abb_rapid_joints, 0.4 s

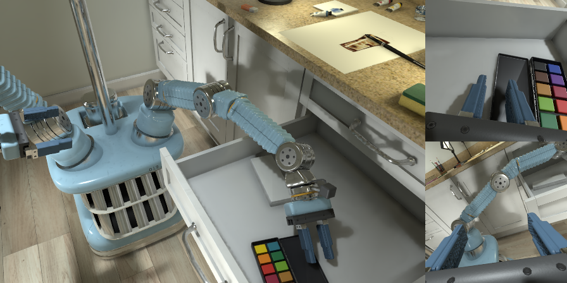R joints 9 3 -1 101 54 98 86, 396 -154 217, -13 97 -21, 97 7 -25, 94. L joints -1 57 -19 35 29 37 139, 861 270 31, 79 -21 -57, -25 -97 0, 32. Torso joints 182. Camera 1110 -116 710, -67 34 -66, 46 89 -1
T_ROB_R: MoveAbsJ [9.4,2.6,-1.3,101.0,53.9,98.5,85.8], vmax, fine, tool0;
T_ROB_R: g_MoveTo 94.0;
T_ROB_L: MoveAbsJ [-0.7,57.3,-18.7,35.4,28.5,37.3,139.0], vmax, fine, tool0;
T_ROB_L: g_MoveTo 31.8;
Set_torso [182.4];

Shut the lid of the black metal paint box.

T_ROB_L: MoveAbsJ [-0.4,57.3,-17.9,37.2,29.0,35.6,137.6], vmax, fine, tool0;
